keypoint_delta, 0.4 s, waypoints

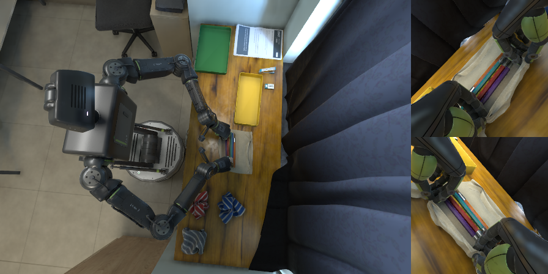R 85 1151 88, -2 100 3, 94 1 34, 0, tips 16 44 122, 21 56 125, 4 54 124, -13 52 121, -28 54 109. L 87 1151 235, -2 100 -2, -93 -1 36, 0, tips 14 -44 122, 21 -55 125, 4 -54 124, -13 -52 122, -27 -53 109. Base. Camera 1922, 0 98 20, 100 0 0

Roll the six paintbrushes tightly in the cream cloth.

R506486500500500500500500500t502513494i499490496m500497499r500500500l501499500 L509484500490499502498501498t503487494i499510496m500503499r500500500l500499500 B501500500
